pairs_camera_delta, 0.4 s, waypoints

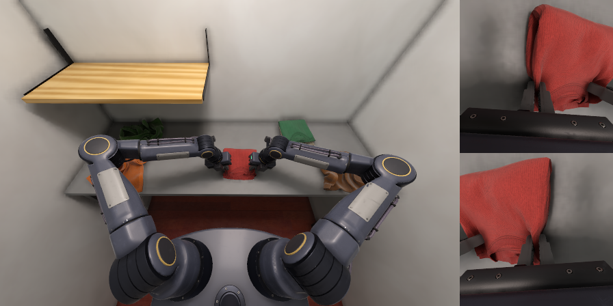R 114 76 761, -31 44 85, 95 19 24, 9. L -22 74 762, 31 44 84, 95 -19 -25, 6. Base. Head 0 52. Camera 1469, 0 -61 -79

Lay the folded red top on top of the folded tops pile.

R: position x=+0 y=-9 z=-12 rotation rx=+0.0 ry=+0.1 rz=+0.0 grip=-1 | L: position x=-2 y=-9 z=-12 rotation rx=-0.1 ry=-0.2 rz=+0.1 grip=-2 | base forward=+0 left=+0 turn_left=+0.0 | head pan=+0.2 tilt=-0.1
